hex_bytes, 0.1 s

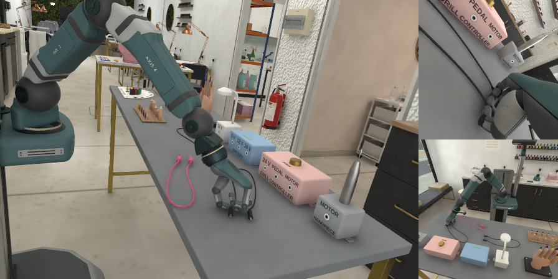R 111 400 645, -2 98 -21, 99 0 -10, 0, tips 18 38 105, 19 55 106, 6 43 72. Base. Camera 396, 5 32 95, 99 -14 0

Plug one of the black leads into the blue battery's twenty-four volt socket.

7FA8027D7800800800FE78108108058067F380A8018017E3800800800
